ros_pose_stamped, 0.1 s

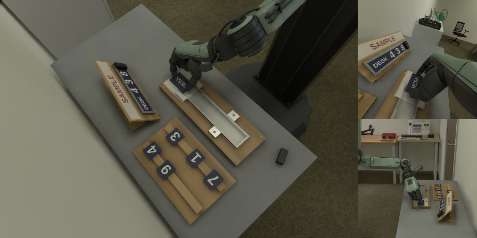R 471 -80 841, 38 2 -93, 7 -100 1, 29, tips 20 24 148, 20 90 150, 8 54 76, -14 52 68. Base. Camera 665 256 1457, -16 -35 -92, -80 59 -9
pose: {position: {x: 0.4715, y: -0.0803, z: 0.8410}, orientation: {x: -0.981, y: -0.033, z: -0.193, w: 0.004}}
gripper: {position: 0.0288}
thumb: {thumb_x: 0.0201, thumb_y: 0.0243, thumb_z: 0.1481}
index: {index_x: 0.0199, index_y: 0.0905, index_z: 0.1500}
middle: {middle_x: 0.0082, middle_y: 0.0539, middle_z: 0.0761}
ring: {ring_x: -0.0141, ring_y: 0.0520, ring_z: 0.0677}
base: {forward: 0.0000, left: 0.0000, turn_left: 0.000}

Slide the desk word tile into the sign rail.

pose: {position: {x: 0.4696, y: -0.0657, z: 0.8399}, orientation: {x: -0.981, y: -0.033, z: -0.192, w: 0.005}}
gripper: {position: 0.0140}
thumb: {thumb_x: 0.0199, thumb_y: 0.0302, thumb_z: 0.1474}
index: {index_x: 0.0203, index_y: 0.0854, index_z: 0.1494}
middle: {middle_x: 0.0082, middle_y: 0.0540, middle_z: 0.0760}
ring: {ring_x: -0.0142, ring_y: 0.0521, ring_z: 0.0677}
base: {forward: -0.0002, left: 0.0000, turn_left: 0.000}
